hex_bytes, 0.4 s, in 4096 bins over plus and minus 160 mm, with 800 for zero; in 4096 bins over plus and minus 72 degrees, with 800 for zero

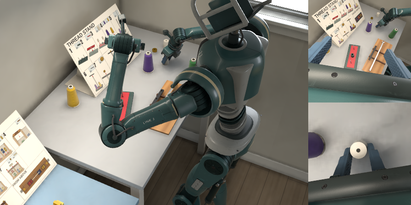R 76 1377 1774, -28 92 26, 66 -1 75, 33. L -99 918 1280, -3 57 82, 99 14 -6, 110. Base. Camera 1404, 1 69 72, 100 -1 0

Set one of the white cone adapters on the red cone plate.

83F802767800800800FED800800800800800800000800800800
